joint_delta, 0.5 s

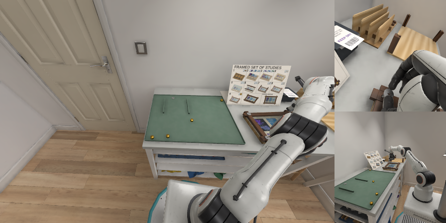R joints 43 53 42 -35 59 37, 682 -611 69, 23 3 -97, 11 -99 0, 6, tips 25 46 155, 25 84 157, 9 62 96, -14 58 86, -30 57 77. Torso joints 340. Base. Camera 22 166 609, 70 10 -71, 15 -99 0

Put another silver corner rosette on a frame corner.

R498524480504493507496t500504499i500497499m500500500r500500500l501500500 B500500500
